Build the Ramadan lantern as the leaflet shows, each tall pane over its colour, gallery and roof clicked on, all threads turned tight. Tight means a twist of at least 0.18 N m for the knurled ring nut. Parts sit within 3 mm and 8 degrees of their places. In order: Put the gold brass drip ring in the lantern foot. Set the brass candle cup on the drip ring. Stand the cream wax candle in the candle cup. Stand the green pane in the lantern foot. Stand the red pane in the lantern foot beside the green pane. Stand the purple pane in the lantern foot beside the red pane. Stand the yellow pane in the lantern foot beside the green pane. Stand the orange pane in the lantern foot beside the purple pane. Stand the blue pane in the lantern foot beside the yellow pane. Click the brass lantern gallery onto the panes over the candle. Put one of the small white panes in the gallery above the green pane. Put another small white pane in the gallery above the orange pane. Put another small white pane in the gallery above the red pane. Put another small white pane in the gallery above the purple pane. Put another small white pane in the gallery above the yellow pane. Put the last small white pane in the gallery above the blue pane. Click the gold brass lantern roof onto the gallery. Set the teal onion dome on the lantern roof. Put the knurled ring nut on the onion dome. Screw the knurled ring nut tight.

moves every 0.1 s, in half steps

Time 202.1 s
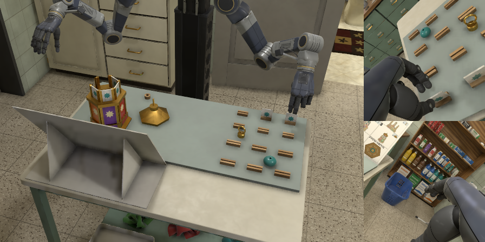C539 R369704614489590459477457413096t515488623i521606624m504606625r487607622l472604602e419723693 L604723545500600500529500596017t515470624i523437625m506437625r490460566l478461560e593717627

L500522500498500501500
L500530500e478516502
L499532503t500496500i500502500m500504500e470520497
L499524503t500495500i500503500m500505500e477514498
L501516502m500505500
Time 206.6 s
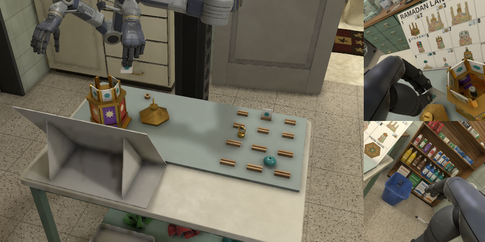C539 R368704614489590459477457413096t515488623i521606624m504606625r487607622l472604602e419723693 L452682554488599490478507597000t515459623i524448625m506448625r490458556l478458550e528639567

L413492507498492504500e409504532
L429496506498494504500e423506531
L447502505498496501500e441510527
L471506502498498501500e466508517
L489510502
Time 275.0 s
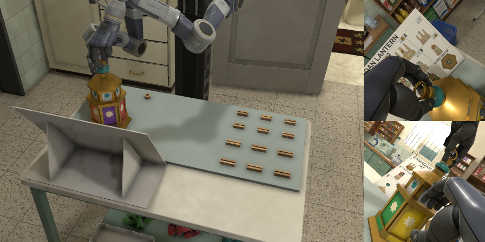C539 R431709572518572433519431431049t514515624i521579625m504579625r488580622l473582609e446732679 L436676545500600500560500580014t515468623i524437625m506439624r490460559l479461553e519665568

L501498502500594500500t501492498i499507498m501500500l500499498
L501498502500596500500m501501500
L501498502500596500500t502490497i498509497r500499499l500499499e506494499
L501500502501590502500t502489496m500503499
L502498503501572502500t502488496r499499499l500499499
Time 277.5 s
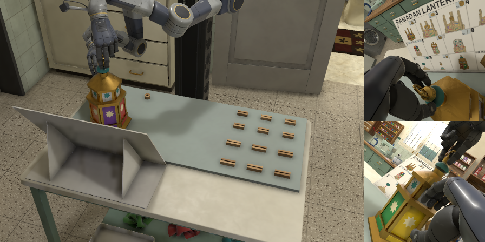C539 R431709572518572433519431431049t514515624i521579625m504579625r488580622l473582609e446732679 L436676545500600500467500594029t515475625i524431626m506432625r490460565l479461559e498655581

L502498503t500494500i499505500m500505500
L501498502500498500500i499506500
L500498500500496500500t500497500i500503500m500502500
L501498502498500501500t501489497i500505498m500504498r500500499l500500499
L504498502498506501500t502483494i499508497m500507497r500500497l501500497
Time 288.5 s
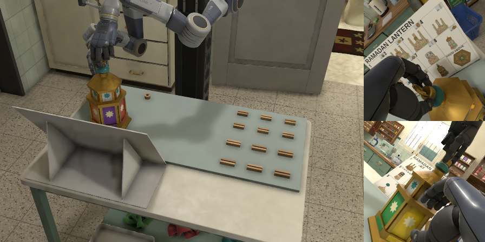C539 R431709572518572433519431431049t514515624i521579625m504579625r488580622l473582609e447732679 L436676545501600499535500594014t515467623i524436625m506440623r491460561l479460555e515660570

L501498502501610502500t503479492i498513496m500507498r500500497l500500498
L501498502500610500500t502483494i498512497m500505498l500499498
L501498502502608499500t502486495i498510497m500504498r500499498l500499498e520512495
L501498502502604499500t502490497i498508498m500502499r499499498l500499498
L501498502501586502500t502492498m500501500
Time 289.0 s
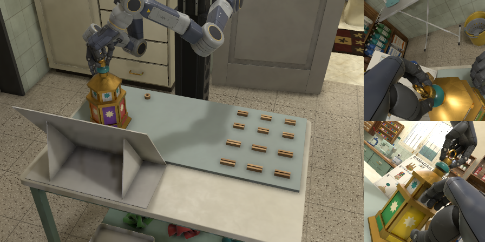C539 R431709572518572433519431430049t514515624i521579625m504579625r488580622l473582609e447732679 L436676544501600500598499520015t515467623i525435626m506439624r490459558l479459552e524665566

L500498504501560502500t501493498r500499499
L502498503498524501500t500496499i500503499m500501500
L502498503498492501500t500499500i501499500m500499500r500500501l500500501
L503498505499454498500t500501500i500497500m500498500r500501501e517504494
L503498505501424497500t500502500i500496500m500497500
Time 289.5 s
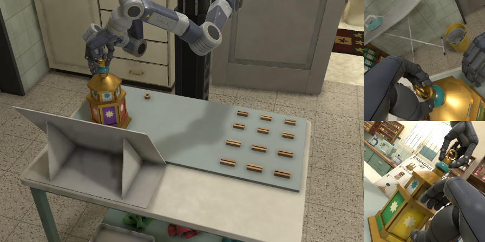C539 R431709572518572433519431431049t514515624i521579625m504579625r488580622l473582609e447732679 L435676545500600500600500509018t514470624i525434626m505438624r490459558l478459552e523665567

L502498503500410500500t501503500i500496500m500496500
L501500502498406501500
L501500502498406501500
L501498502498408501500t500502500m500499500r500500502l500500502e462474511
L502498503500406500500t500502500i499500500m501498501
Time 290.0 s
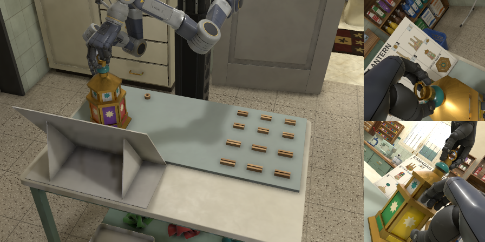C539 R431709572518572433519431431049t514515624i521579625m504579625r488580622l473582609e446732679 L436676545500600500558500581026t515473624i525430626m505434624r490460558l478459553e520662567

L502498503500406500500i499501500r500499504l501502503
L501498502500406500500r500500504l500501503
L501498502499408498500t500501500m500499500l500500503e425464546
L502498503499426498500r500500502l500500503
L502498503499448498500r500500502
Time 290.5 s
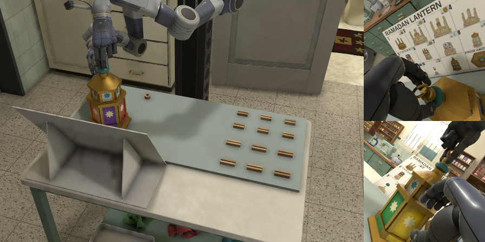C539 R430709572518572433519431431049t514515624i521579625m504579625r488580622l473582609e447732679 L435676545500600500480500598028t514475624i524431626m506431625r490460563l478460558e502654577

L504500502500472500500
L504500502500490500500r500500502
Ll501501501
hold
Lt501499500i500503500m500502500
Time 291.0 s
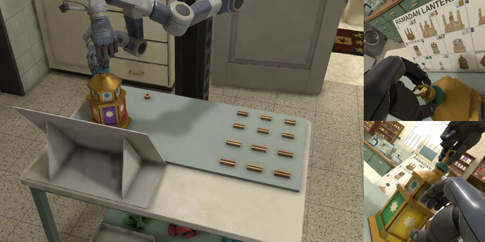C539 R430709572518572433519431431049t514515624i521579625m504579625r488580622l473582609e447732679 L435676545501600500467500594028t514475624i524431626m506431625r491460566l479461560e499653580

L503496501498498501500t501496500i500506500m500505500
hold
Lm500504500
L504498502501504502500t500497500i500501499
L504498502500518500500t501491498i499507498m500505498r500500499l500500499
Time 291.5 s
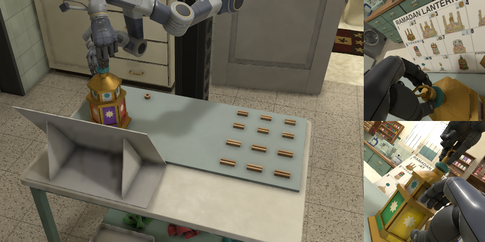C539 R430709572518572433519431431049t514515624i521579625m504579625r488580622l473582609e447732679 L435676545500600499467501594020t515471624i524435626m506436625r491460566l479461560e499653580

L504498502500536500500t502478492i498514495m499511495r500500497l500500498
L503498501500562500500t503469487i497518494m499515493l501500497
L504498500500588500500t502472488m499513494r500500497e576526451
L506498499500602500500t501472488m500514494r499500497l501500497
L504498500502606499500t500475490i498514495m500512495
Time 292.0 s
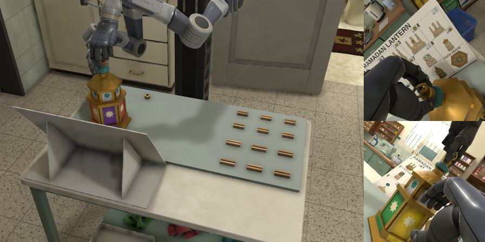C539 R430709572518572433519431431049t514515624i521579625m504579625r488580622l473582609e446732679 L435676545501600499540501592014t518468623i524438625m505439624r490460561l480461556e515659570

L504498500502606499500t499478492i498513496m501510496r500500497l500500498e567530475
L504498500501606502500t498482494i498511497m501508497r500499497l500500498
L504498500501606502500t497486496i498509498m501506498l500500498
L503498501500604500500t496490497i498507498m500505498r500499497l500499498
L503498501500584500500t496494498i498506498m500503498
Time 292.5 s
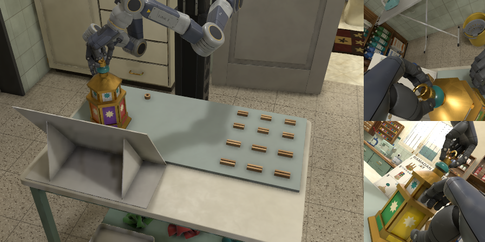C539 R430709572518572433519431431049t514515624i521579625m504579625r488580622l473582609e447732679 L435676545500600499598500519016t516469624i524438626m506438625r490459557l479461552e525665566

L503498501501558502500t497496499i499504499m500502499
L504498500501522502500t499498500i500502500m500501500r500500501
L504498500502488499500t501499500i501499500m500500501l500501501
L504500500502448499500t501501500i500498500m500499500e516500495
L504500500500414500500t501502500i500497500m500498500
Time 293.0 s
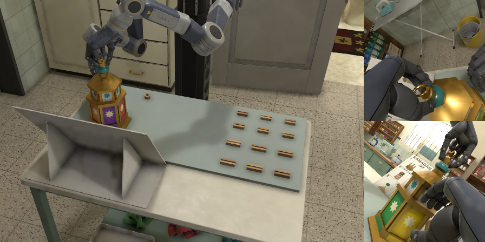C539 R430709572518572433519431431049t514515624i521579625m504579625r488580622l473582609e447732679 L435676545500600500596500528020t517471624i525435626m506435626r490459558l478461553e525665566

L504500502500398500500t500504500i500496500m500497499
L502500503501394502500i499496499m500496499r500500502l501500502
L500498504501394502500t499503500
L499498506500394500500i499499500m500498500r499499504l500499504e435464524
L499498506499392498500t499501500r500500504l500500503
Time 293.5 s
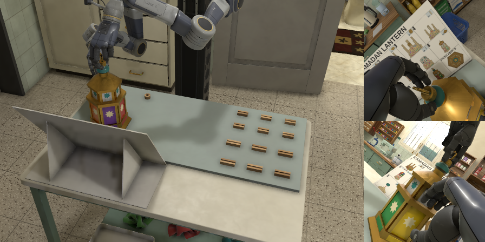C539 R431709572518572433519431431049t514515624i521579625m504579625r488580622l473582609e447732679 L436676545500600500529500596029t516475624i524431626m506431625r490459561l479461556e517660569

L500498504499394498500r500500503
L500498504500414500500r500500502l500500502
L502498503500440500500t499498500i500504500m500502500r500501503l500500502
L505500504500466500500t499495500i500506500m500504500
L505500504500486500500t500495500m500504500
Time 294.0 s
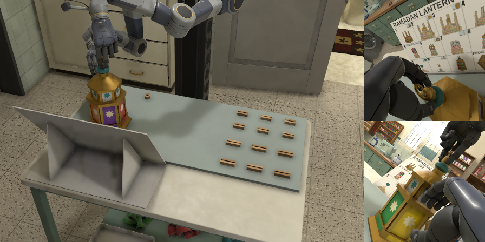C539 R430709572518572433519431431049t514515624i521579625m504579625r488580622l473582609e447732679 L435676545499600499470501595022t515472624i524435626m506434625r490460566l478461559e501654579

Lt500496500i500503499m500504500
L503498501502504499500t501493498i499504498m500502499r500500499
L503498501502518499500t502484495i499509497m500506497r500500497l501499498e516496488
L503498501500536500500t501486496i499508498m500504498
L504498500498564501500t501486496i499509498m500504499r500500497l501499497
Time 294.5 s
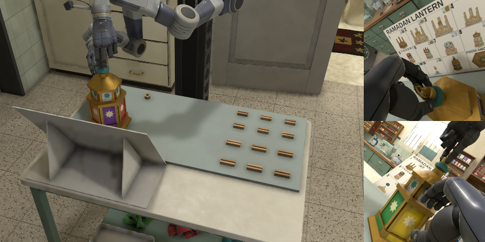C539 R430709572518572433519431431049t514515624i521579625m504579625r488580622l473582609e446733679 L435676545500600500489500599016t515469624i524437625m506438624r490460563l479460557e504654577

L504498500500590500500t502483494i498510497m499505498r500500497
L504498500500602500500t502481494i498511497r500500497l500500498
L503498501500606500500t502479493i498513496m500507498r500500497l500500498e576532467
L503498501500606500500t502478492i498514495m500507497r500500497l500500498
L503498501500606500500t501478492l500499498
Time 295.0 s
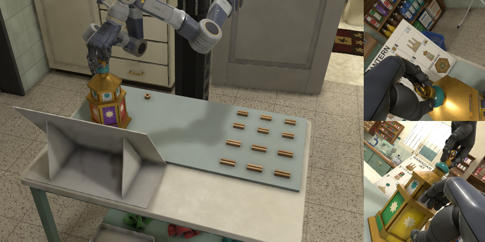C539 R431709572518572433519431431049t514515624i521579625m504579625r488580622l473582609e447732679 L436676545501600499575500566014t516468624i524437625m506439624r490460559l479460554e522663567

L503498501500606500500t501482494i499512497m500505498r500499498l500499498
L503498501501606502500t500484495i499511497m500504499l500499498
L503498501501586502500t500486496i499510497m500503499r499499498e491490501
L501498502501560502500t500490497i498508498m500503499
L502498503500522500500t500496499i499503499m500501499r500499500
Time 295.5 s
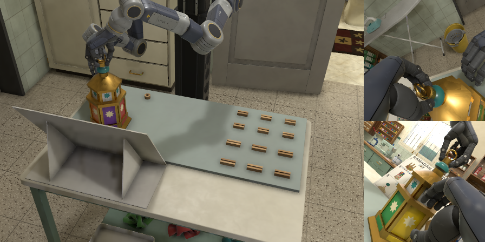C539 R430709572518572433519431431049t514515624i521579625m504579625r488580622l473582609e447732679 L435676544500600499600500498015t515468624i524437626m506439624r490459557l478459552e523664566

L502498503500488500500t501500500i500499500m500500499r501500501l500500501
L504498502500448500500t501501500i500498500m500498500
L504498502500416500500t501502500i500497500m500497500
L503500505501400502500t501504500i500496500m500496500
L502500503501394502500t500504500i500496500m500495501r499501502l501501502
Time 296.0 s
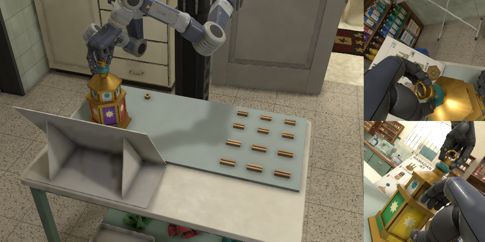C539 R431709572518572433519431431049t514515624i521579625m504579625r488580622l473582609e447732679 L436676545500600500581500559024t515472624i525432626m506434624r491459558l478459553e525665566

L499498503500392500500i499497499m500495501r499500504l501502503e456470513
L499498503500390500500i499499499m500498501r500501503l500501502
L500498504500390500500t500501500i499501500r500500502l500500502e423464531
L500498504500392500500i500501500r500500502l500500502
L502498503500410500500r500500502
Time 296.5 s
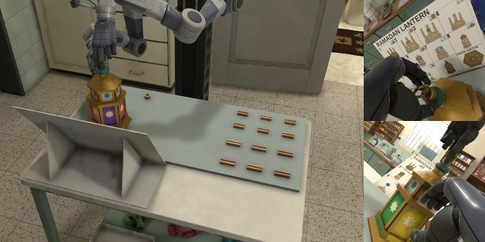C539 R430709572518572433519431431049t514515624i521579625m504579625r488580622l473582609e447732679 L435676545499600499494500600028t515475624i524431625m506431625r490460562l478460556e509656573

L502500503500436500500r500500502l500500502
L504498502499464498500r500500502
Lr500500502l500500502
L504498502500498500500r500500502
hold
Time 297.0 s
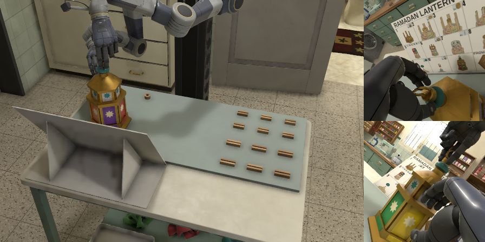C539 R430709572518572433519431431049t514515624i521579625m504579625r488580622l473582609e447732679 L436676545500600499471501596029t515475624i524431625m506431625r490460565l478460559e501653579

Lt500499500i500501500m500502500l501501501
L502500503502498499500t500496500i500504500m500505500
L500500504503496501500m500505500
Lt500496500i500504500m500504500
L503500501500502500500t500499500i500501500m500501500
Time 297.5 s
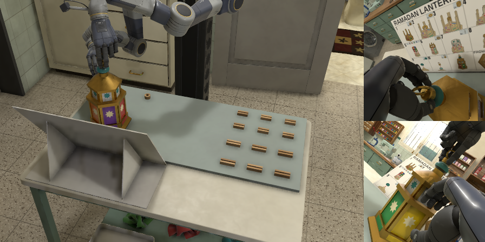C539 R430709572518572433519431431049t514515624i521579625m504579625r488580622l473582609e447732679 L435676545500600500469500595020t515471624i524435625m506436626r490460566l479461560e500653580

L503500501500518500500t501488496i499506498m500506497r500500499l500499498
L504500502500536500500t502479493i498510497m500510496r500500497l500500497e535508474
L503498501500562500500t501486496i499507498m500507497
L503498501500590500500t501484495i499509498m500508497r500500497l501500497
L503498501501604502500t501480493i499511497m499509496r500500497
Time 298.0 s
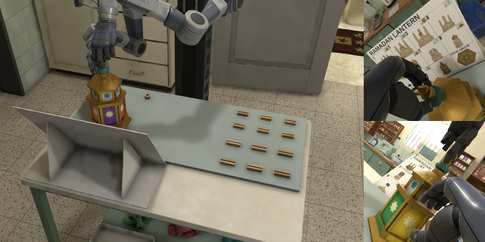C539 R431709572518572433519431431049t514515624i521579625m504579625r488580622l473582609e446732679 L436677545501600500525500597015t516468623i524436625m506438624r490460562l479461556e511657572

L503498501501608502500t501481493l501499498e580532465
L503498501501608502500t502480493i498512496m500509496r500500497l500500498
L501498502500608500500t502479492l500500498
L501498502500608500500t502478492i498513496m500509497r500499497l500500498
L501498502501604502500t502479493m500508497l500499498
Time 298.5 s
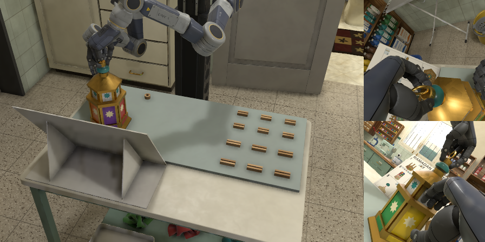C539 R431709572518572433519431431049t514515624i521579625m504579625r488580622l473582609e447732679 L436677544501600501595499530014t515467623i524436625m506440624r491459558l479460553e525665566

L501498502501588502500t502481493i498512496
L500498504498566501500t501485495i498509497m500506498r499499499
L500498504498532501500t500493498i499504499m500503499
L502498503500498500500t500499500i501500500m499500500r500500501l500501501e502496499
L503498505499460498500t500501500i500498500m500498500r501501501e519500493
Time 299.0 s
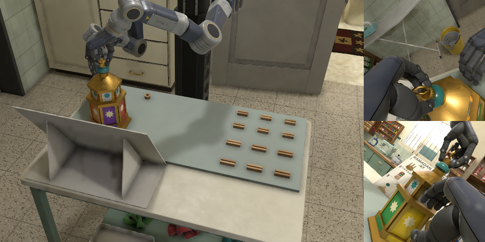C539 R431709572518572433519431431049t514515624i521579625m504579625r488580622l473582609e447732679 L435676544500600501600500499017t515469624i524436625m505439625r490459558l479460552e522664567

L503498505499428498500t500502500i500497500m500497500
L503500505500412500500t501503500i500496500m500496500
L504500502500408500500t501503500
L501500502500406500500i500499500m500498499
L499498503500406500500
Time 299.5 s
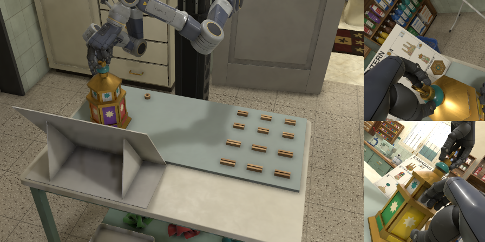C539 R431709572518572433519431431049t514515624i521579625m504579625r488580622l473582609e447732679 L436677545500600501568500573025t515473624i524432625m506434624r491459558l479461553e524663566

L501498502500406500500e451466516
L501498502499406498500t500501500m500498501r499500503l500500503
L501498502499406498500t500502500r499500504
L502498503500406500500i500499500m501498501l501501503
L502498503500420500500r500500502l501501503
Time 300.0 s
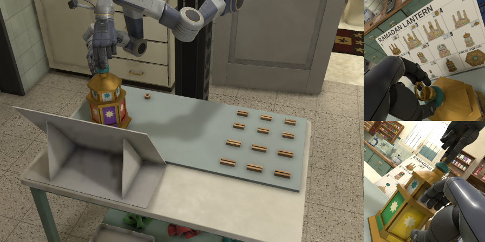C539 R430709572518572433519431431049t514515624i521579625m504579625r488580622l473582609e447732679 L435676545499600500488499599028t515475624i524431625m506432625r490460562l479461556e507655574

L502498503499442498500i500501500r500500504l500500504
L504500502501466497500t500496500i500505500m500504500r500500504
L504500502500484500500
L504498502500496500500i500505500m500505500
L504498502500502500500t500497500i499500500
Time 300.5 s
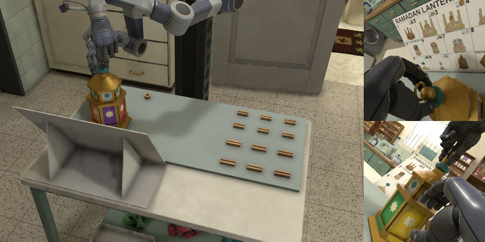C539 R430709572518572433519431431049t514515624i521579625m504579625r488580622l473582609e447732679 L435676545500600500467500594021t515471624i524435626m506436625r490460566l478461560e499652580

L504498502500516500500t501492498i499505499m500504499r500500499l501500499
L504500502500534500500t502475491i498513496m499511495r500500497l501500497e531506474
L503500501500560500500t504464483i497521492m499518491
L503498501500588500500t503468485i497519492m499515492r500500497l501500497
L503498501501604502500t504470487i497519493m499513494r500500497l501500497
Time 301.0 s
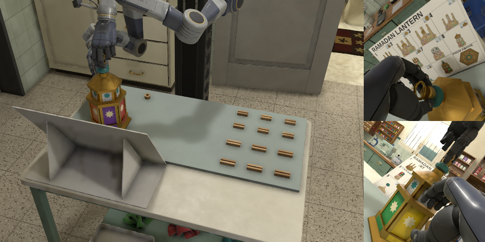C539 R431709572518572433519431431049t514515624i521579625m504579625r488580622l473582609e447732679 L436677545501600500520500598014t515467623i524436625m506440623r490460562l479461556e510656572

L503498501501608502500t504473489i497517494m500511496e580530462
L503498501501608502500t503476491i498515495m500508497r500500497l500500498
L501498502501608502500t503480493i498513496m501505498l500500498
L501498502500606500500t502485495i498511497m500504499r500499497l500500498
L501498502500606500500t501488497i498509498m500502500l500499498
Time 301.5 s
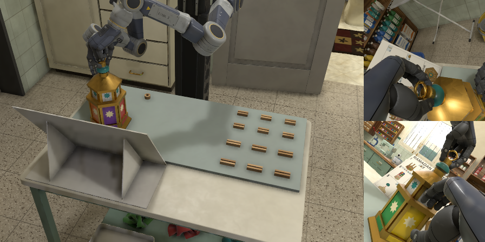C539 R431709572518572433519431431049t514515624i521579625m504579625r488580622l473582609e447732679 L436677544500600500594500535015t515468623i524436626m506440624r490459558l479461553e526664566

L499498503500592500500t501492498i499507498m500501500r500499498
L500498504500568500500t501493498r499499498
L500498504500536500500t500496499i499503499m501500500r500500499
L502498503500500500500t500499500i499500500m500501500r500500501l500501501e504496500
L503498505500464500500t500501500i500498500m500499500e517504494
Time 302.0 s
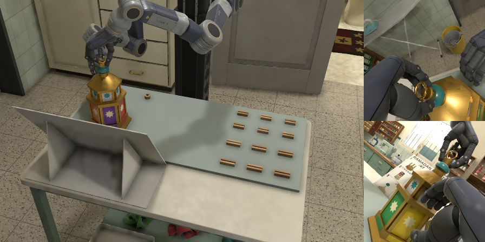C539 R430709572518572433519431431049t514515624i521579625m504579625r488580622l473582609e447732679 L435676544500600501600500501017t514470624i524435626m506439625r490459557l479460552e523663567

L505500504500432500500t501502500i500496500m500497500r500500501
L502500503499414498500t501503500i500495500m500496500
L502498503499408498500t501504500m500495500r500500502l500500501
L502498503500408500500i500499500m500495500r500500503l500500502e483478503
L501498502498408501500t500502500r500500504l500499504
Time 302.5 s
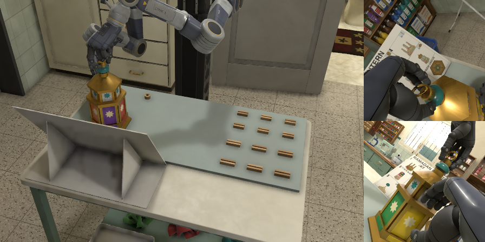C539 R431709572518572433519431431049t514515624i521579625m504579625r488580622l473582609e446732679 L436676545500600501569499573028t515474624i524431626m506432625r490459560l478461554e524662566

L501500502499406498500r500500504l500500503
L502500503499408498500l500500503
L501498502499408498500r500500502e429468534
L499498503500408500500r499500502l501500502
L500498504500420500500
